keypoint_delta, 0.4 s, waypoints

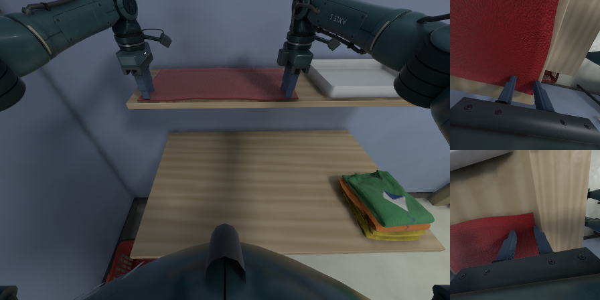R 194 254 521, 1 100 2, 2 2 -100, 36. L -238 253 511, 0 100 3, 1 3 -100, 36. Base. Head 0 45. Camera 1395, 0 71 71, 100 0 0

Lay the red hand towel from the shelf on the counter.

R500506500 L500506500 B500500500
